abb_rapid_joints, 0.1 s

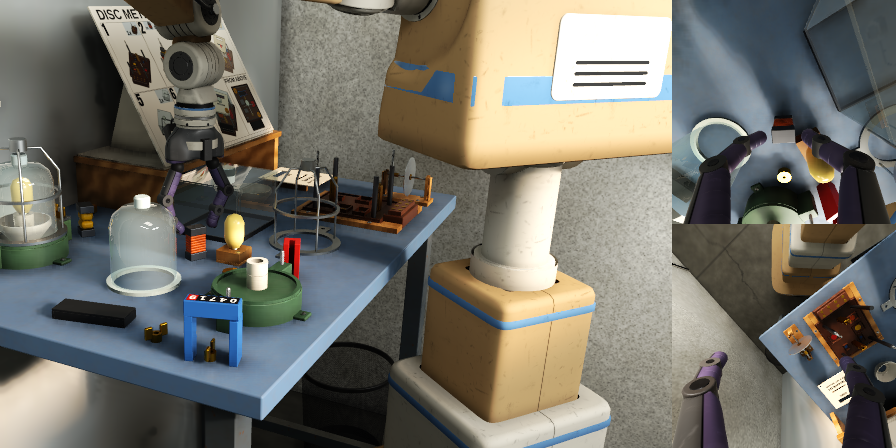R joints 125 12 -117 100 -66 30 86, 384 -141 235, 0 0 -100, 0 100 0, 126, tips 0 -74 146, 0 74 147. L joints 103 70 -126 125 -67 -10 -115, 264 406 60, 0 0 -100, 23 -97 0, 40, tips 0 28 146, 0 -28 147. Torso joints 562. Base. Camera -762 732 413, 83 -46 -31, -47 -88 5
T_ROB_R: MoveAbsJ [125.1,12.0,-116.8,99.9,-65.6,30.0,86.5], vmax, fine, tool0;
T_ROB_R: g_MoveTo 126.1;
T_ROB_R: Set_thumb [0.0,-74.4,146.1];
T_ROB_R: Set_index [0.0,73.6,146.7];
T_ROB_L: MoveAbsJ [103.1,69.8,-126.0,124.6,-67.4,-9.7,-115.2], vmax, fine, tool0;
T_ROB_L: g_MoveTo 39.7;
T_ROB_L: Set_thumb [0.0,28.3,145.8];
T_ROB_L: Set_index [0.0,-28.0,146.7];
Set_torso [562.4];
Set_base [0.0,0.0,0.0];

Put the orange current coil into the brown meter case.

T_ROB_L: MoveAbsJ [102.3,69.9,-126.2,124.3,-66.7,-10.5,-115.7], vmax, fine, tool0;
T_ROB_L: g_MoveTo 39.4;
T_ROB_L: Set_index [0.0,-27.8,146.9];
